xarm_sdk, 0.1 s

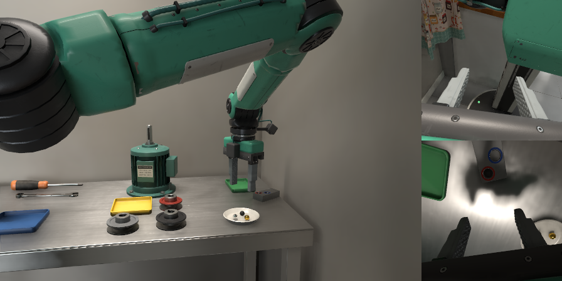R 529 -620 55, 0 0 -100, -89 -46 0, 62. L 329 -150 257, -92 -13 -36, -14 99 0, 62. Camera -313 -396 327, 97 -16 -18, -16 -99 0
right.set_servo_cartesian([528.5, -619.7, 55.5, -179.9, 0.2, -62.8])
right.set_gripper_position(477)
left.set_servo_cartesian([328.8, -150.4, 256.6, 179.6, -69.0, -171.3])
left.set_gripper_position(482)

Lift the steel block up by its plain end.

right.set_servo_cartesian([529.5, -622.5, 54.8, -180.1, -0.8, -62.8])
left.set_servo_cartesian([328.8, -150.6, 256.5, 179.7, -69.0, -171.5])
